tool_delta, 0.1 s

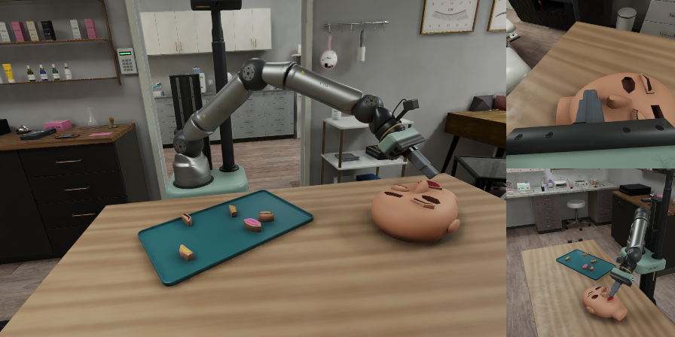R 407 252 609, 45 60 -66, -82 0 -57, 0. Camera 363, -2 34 94, 100 5 0

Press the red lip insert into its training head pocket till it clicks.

R494500505500500500501
